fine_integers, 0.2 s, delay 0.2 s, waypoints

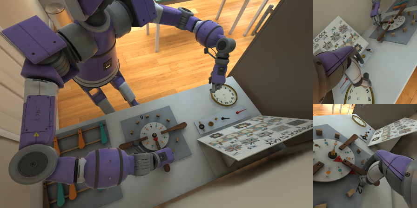R 506 -124 39, 0 0 -100, 48 88 0, 16, tips 15 32 124, 24 62 125, 6 64 125, -10 42 56. L 476 317 119, 0 0 -100, -59 81 0, 21, tips 17 -21 107, 17 -72 108, 6 -43 74, -10 -40 66. Base. Camera 540 -245 785, -29 38 -88, 76 65 3
50555,-12410,3929,7744,30427,8,1649,1488,3160,12428,2373,6224,12529,627,6394,12502,-995,4228,5563,47562,31690,11931,-9654,29878,51,2137,1690,-2137,10663,1684,-7222,10788,628,-4327,7376,-1005,-3988,6590,0,0,0

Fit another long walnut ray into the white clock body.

50557,-12429,3513,7751,30425,1,2315,1478,2761,12445,2397,6615,12544,635,6771,12518,-993,4231,5555,47538,31663,11933,-9469,29916,60,2169,1704,-2066,10663,1682,-7227,10783,630,-4348,7329,-1006,-3987,6510,-12,24,-1
